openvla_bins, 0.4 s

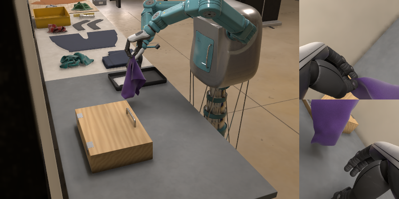R -86 -168 1869, -9 92 39, -63 25 -74, 45, tips 15 17 125, 21 77 126, 4 77 126. L -85 -222 1607, -17 88 45, 97 6 25, 0, tips 15 -42 122, 21 -55 124, 4 -54 124. Base. Camera 1736, 0 -87 -48

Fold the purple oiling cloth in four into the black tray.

144 138 121 141 87 141 117 128 128 128 128 128 128 128 127 128 128 128 128 128 128 128 0 128 128 128 128 128 128 128 128 128 128 128 128
